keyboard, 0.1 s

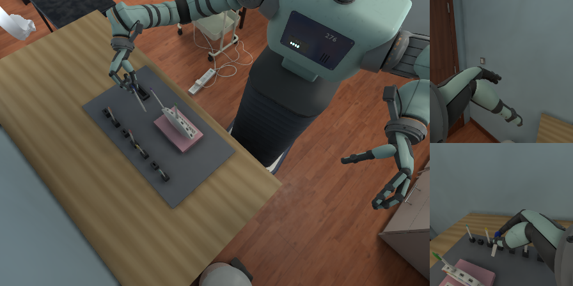R -198 627 434, 55 60 -59, -72 -3 -70, 0, tips 13 33 104, 13 47 105, 5 34 57. L 314 435 115, -76 54 -36, -19 35 92, 81, tips 13 10 103, 18 -89 104, 3 -89 105. Base. Camera 829, 7 92 39, 100 -8 0

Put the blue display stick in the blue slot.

R> d8 w7 k2 l2
